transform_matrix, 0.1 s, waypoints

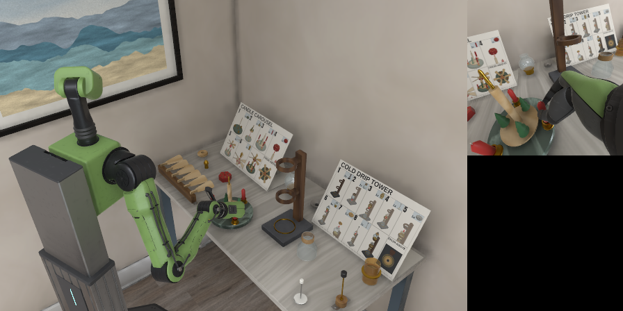R 482 -251 844, 55 42 -72, 60 -80 -1, 5, tips 15 31 124, 16 59 125, 7 45 63, -10 43 56. Base. Camera -667 -1070 2052, 68 48 -55, 55 -83 -4
matrix: 0.584 0.597 0.550 0.482 0.422 -0.802 0.422 -0.251 0.693 -0.014 -0.721 0.844; gripper: 0.005; thumb: 0.015 0.031 0.124; index: 0.016 0.059 0.125; middle: 0.007 0.045 0.063; ring: -0.010 0.043 0.056
base: 0.000 0.000 0.000

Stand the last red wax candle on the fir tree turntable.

matrix: 0.592 0.593 0.546 0.482 0.436 -0.805 0.402 -0.251 0.678 0.000 -0.735 0.832; gripper: 0.000; thumb: 0.016 0.039 0.122; index: 0.017 0.051 0.122
base: 0.000 0.000 -0.001
